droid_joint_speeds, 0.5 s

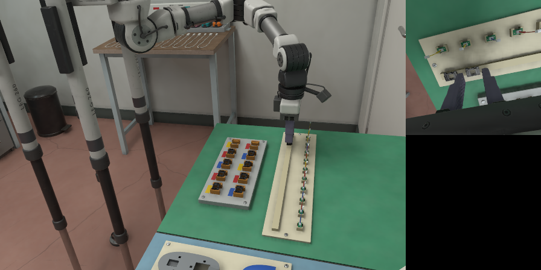R joints -46 95 101 111 89 78 116, 700 -63 840, 0 1 -100, 0 -100 -1, 29. Torso joints 634. Base. Camera 752 -934 1346, -29 82 -50, 95 29 -8

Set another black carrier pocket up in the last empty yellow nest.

[0.01, -0.02, 0.03, -0.01, 0.03, -0.02, 0.00, 0.73, 0.000, 0.000, 0.000, 0.000]
